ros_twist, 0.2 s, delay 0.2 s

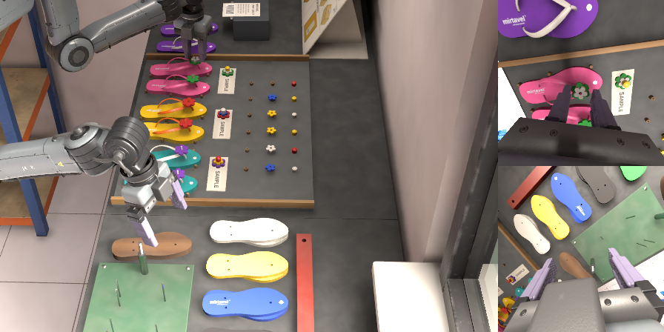R 545 -89 1005, 23 8 -97, 1 -100 -8, 94. L 175 573 873, 0 0 -100, 99 17 0, 35. Base. Camera 1195 -847 2080, -37 62 -69, 87 50 -1

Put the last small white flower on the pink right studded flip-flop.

right_twist: {linear: {x: 0.000, y: 0.000, z: 0.000}, angular: {x: 0.00, y: 0.00, z: 0.00}}
right_gripper: {position: 0.094}
left_twist: {linear: {x: 0.154, y: -0.087, z: 0.018}, angular: {x: 0.00, y: 0.00, z: 0.00}}
left_gripper: {position: 0.035}
cmd_vel: {linear: {x: 0.000, y: 0.000}, angular: {z: 0.00}}
